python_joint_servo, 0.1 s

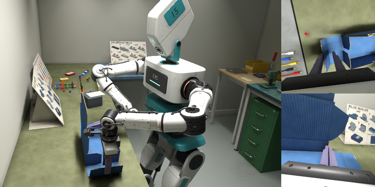R joints 88 6 -135 122 25 -117 149, 459 -142 878, 89 -33 -33, -34 -94 2, 2. L joints 92 46 -100 92 101 -75 32, 492 208 879, -3 -19 -98, -19 -96 19, 38. Torso joints 346. Base. Camera 819 1014 1564, -47 -80 -36, -87 48 6
right.servo_j([1.540, 0.100, -2.361, 2.130, 0.437, -2.038, 2.606])
right.gripper.move(0.002)
left.servo_j([1.614, 0.810, -1.753, 1.603, 1.755, -1.309, 0.565])
left.gripper.move(0.038)
torso.move(0.346)
base.move(0.000, 0.000, 0.000)

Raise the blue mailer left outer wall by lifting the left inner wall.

right.servo_j([1.540, 0.102, -2.362, 2.119, 0.450, -2.000, 2.583])
right.gripper.move(0.000)
left.servo_j([1.608, 0.810, -1.751, 1.588, 1.763, -1.312, 0.549])
left.gripper.move(0.000)
